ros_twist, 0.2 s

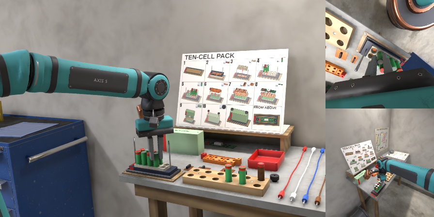R 481 150 70, 1 5 -100, -99 13 0, 17. Base. Camera 140 -806 412, 36 91 -19, 92 -38 -7

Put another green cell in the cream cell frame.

twist: {linear: {x: 0.001, y: 0.002, z: 0.000}, angular: {x: 0.01, y: 0.01, z: 0.00}}
gripper: {position: 0.032}
cmd_vel: {linear: {x: 0.000, y: 0.000}, angular: {z: 0.00}}
